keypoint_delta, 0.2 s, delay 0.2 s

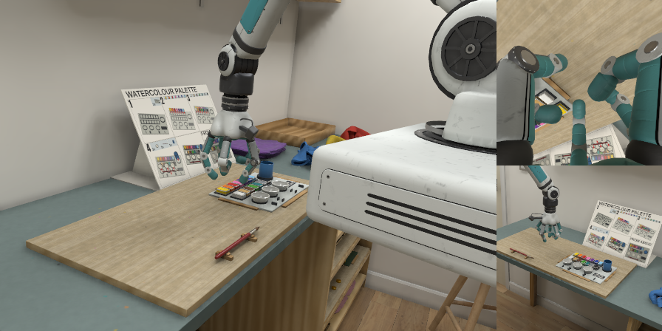R -19 283 931, 0 100 0, -87 0 50, 53, tips 0 -35 147, 26 -8 108, 20 28 147, -21 28 146, -26 -8 109. Base. Camera 406, 2 27 96, 100 -9 0

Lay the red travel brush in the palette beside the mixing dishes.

R505485479481501473519501528t500500500i500500500m500500500r500500500l500500500
